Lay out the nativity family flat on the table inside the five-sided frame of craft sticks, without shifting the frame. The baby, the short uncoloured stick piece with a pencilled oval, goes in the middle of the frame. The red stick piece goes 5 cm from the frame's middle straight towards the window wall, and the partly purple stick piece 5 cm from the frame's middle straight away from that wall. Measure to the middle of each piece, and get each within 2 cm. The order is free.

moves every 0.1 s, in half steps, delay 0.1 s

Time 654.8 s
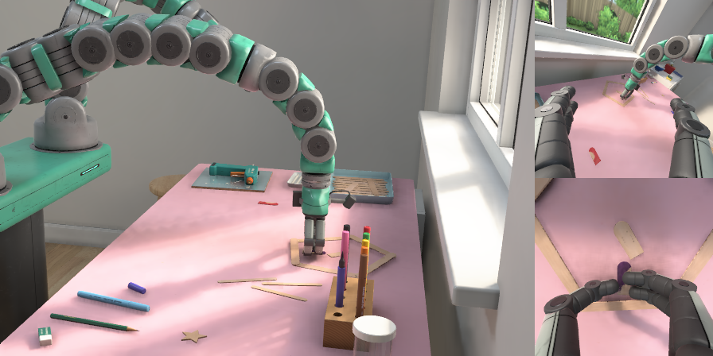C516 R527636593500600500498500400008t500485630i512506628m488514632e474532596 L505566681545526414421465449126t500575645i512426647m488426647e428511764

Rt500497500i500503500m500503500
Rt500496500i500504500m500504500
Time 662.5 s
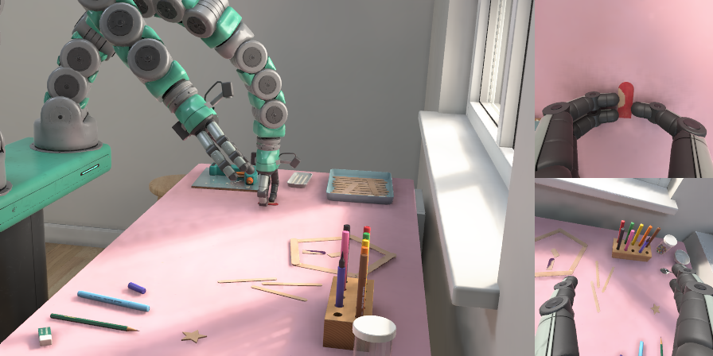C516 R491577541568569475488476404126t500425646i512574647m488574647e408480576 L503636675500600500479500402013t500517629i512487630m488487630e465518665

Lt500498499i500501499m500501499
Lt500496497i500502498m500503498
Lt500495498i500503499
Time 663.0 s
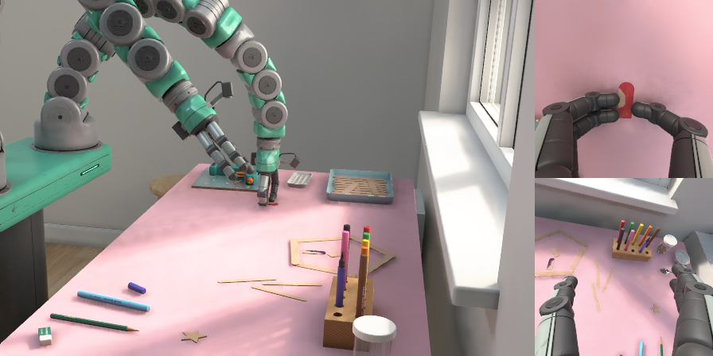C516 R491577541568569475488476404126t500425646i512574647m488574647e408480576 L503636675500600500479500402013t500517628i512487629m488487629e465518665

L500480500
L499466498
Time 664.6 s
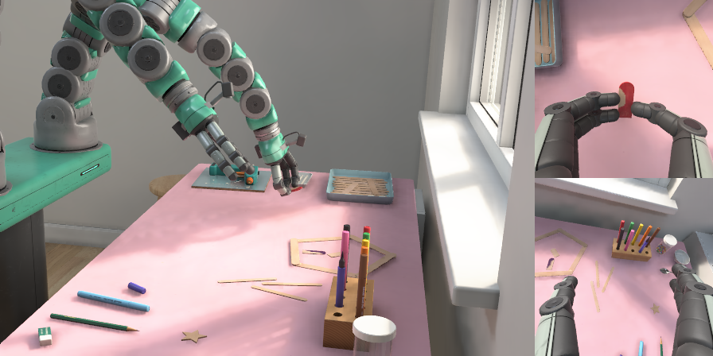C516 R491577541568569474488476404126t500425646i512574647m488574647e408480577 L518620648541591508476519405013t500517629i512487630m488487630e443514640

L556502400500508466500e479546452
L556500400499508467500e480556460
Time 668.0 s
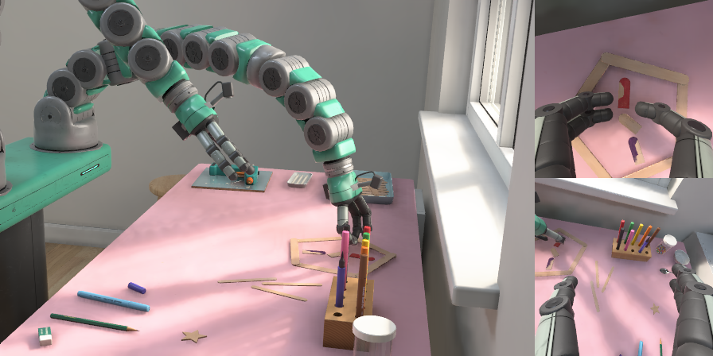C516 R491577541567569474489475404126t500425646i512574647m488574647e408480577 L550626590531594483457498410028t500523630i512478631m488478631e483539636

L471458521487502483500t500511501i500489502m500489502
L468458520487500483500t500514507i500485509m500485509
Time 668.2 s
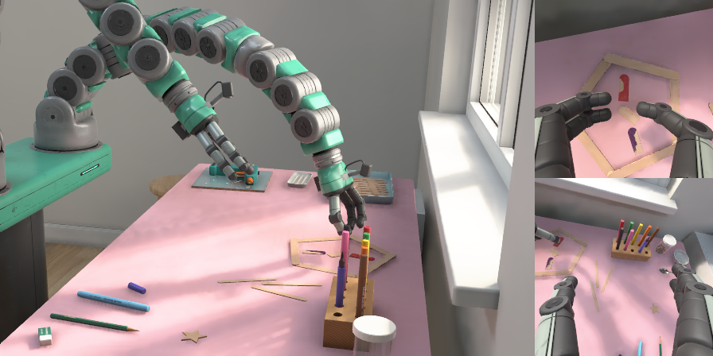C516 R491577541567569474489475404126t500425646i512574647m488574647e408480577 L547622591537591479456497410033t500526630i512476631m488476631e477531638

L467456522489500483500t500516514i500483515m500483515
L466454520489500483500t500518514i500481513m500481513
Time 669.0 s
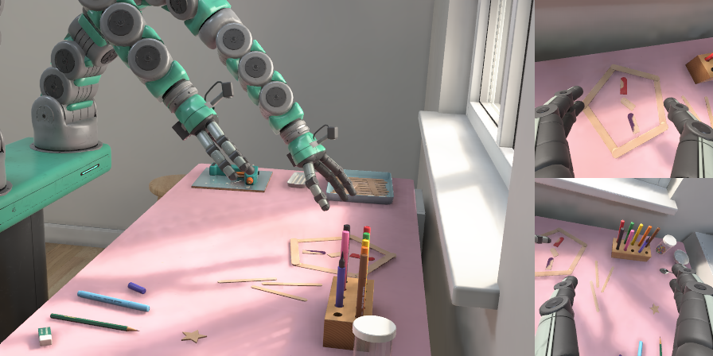C516 R491577541567569474489475404126t500425646i512574647m488574647e408480577 L538606598555576466455493411118t500568646i512433647m488433647e460509641

L494484500495500489500t500505500
L497488503493500490500
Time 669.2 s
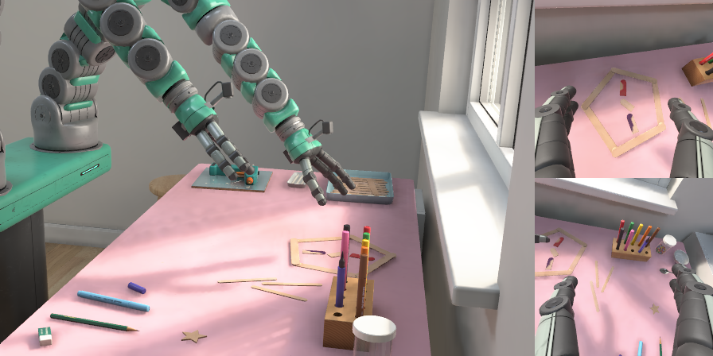C516 R491577541567569474489475404126t500425646i512574647m488574647e408480577 L538603598559573464455493411126t500572646i512426646m488426647e460507645

L496494501493500492500
L498498499496500495500t500501500
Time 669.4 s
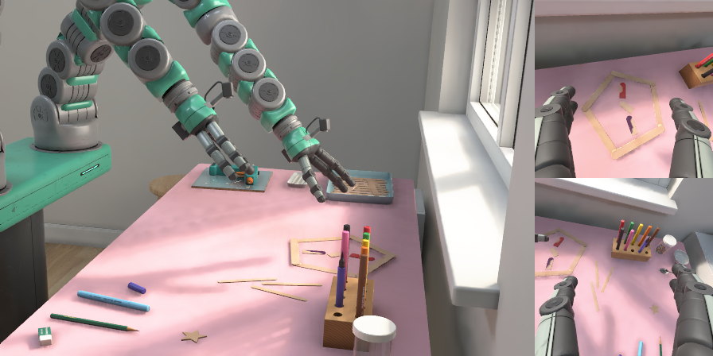C516 R491577541567569474489475404126t500425646i512574647m488574647e408480577 L537602599561570462454492411126t500574646i512426647m488426647e461507650

hold
hold
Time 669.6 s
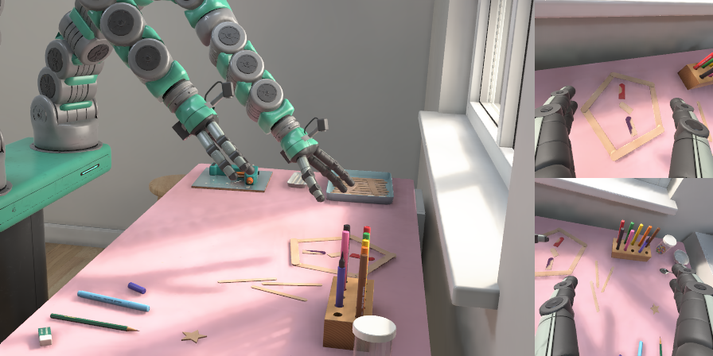C516 R491577541567569474489475404126t500425646i512574647m488574647e408480577 L537602598562568462454492412126t500575646i512426647m488426647e462508653

hold
hold
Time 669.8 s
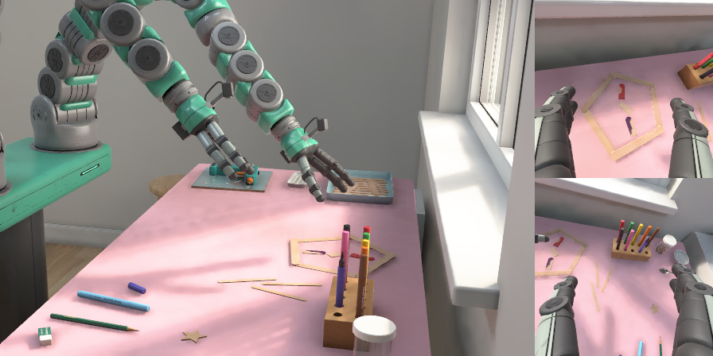C516 R491577541567569474489475404126t500425646i512574647m488574647e408480577 L537602598562568462454492412126t500575646i512426647m488426647e461508653

hold
hold
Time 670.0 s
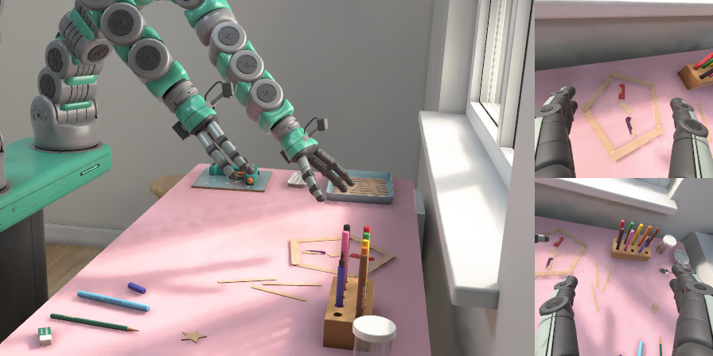C516 R491577541567569474489475404126t500425646i512574647m488574647e408480577 L537602598562568462454492412126t500575646i512426647m488426647e461508653

hold
hold
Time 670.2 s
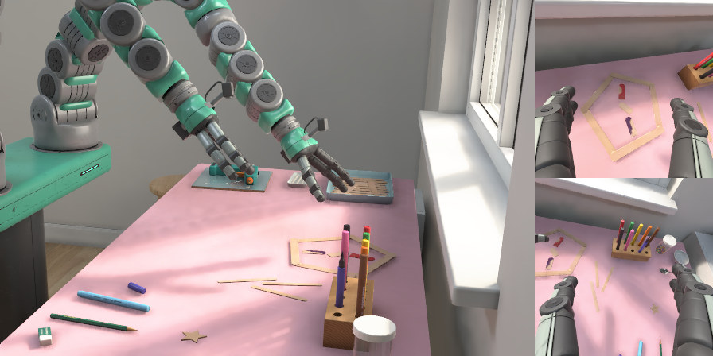C516 R491577541567569474489475404126t500425646i512574647m488574647e408480577 L537602598562568462454492412126t500575646i512426647m488426647e461508653

hold
hold
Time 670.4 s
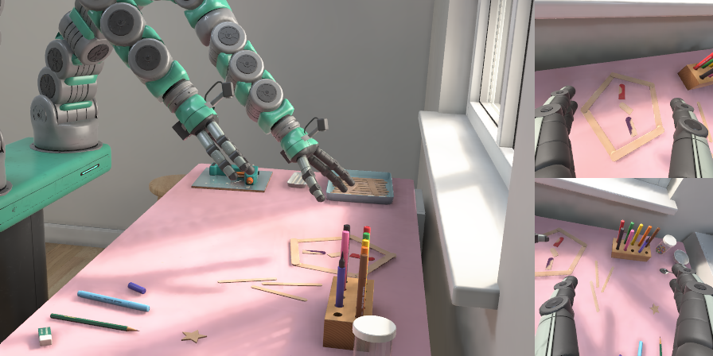C516 R491577541567569474489475404126t500425646i512574647m488574647e408480577 L537602598562568462454492412126t500575646i512426647m488426647e461508653

done
